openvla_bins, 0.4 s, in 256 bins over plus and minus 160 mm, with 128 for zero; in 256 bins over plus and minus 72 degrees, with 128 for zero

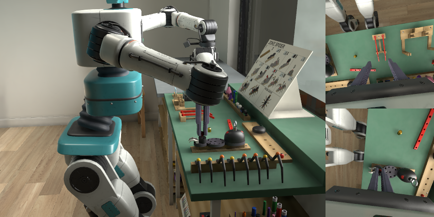R 137 80 1123, 2 95 31, 100 -4 6, 10. L 188 -83 1393, 2 95 31, -7 -31 95, 64. Base. Camera 497, -2 -95 -31

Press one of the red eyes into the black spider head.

128 135 130 128 128 128 0 128 128 128 128 128 128 127 128 128 128
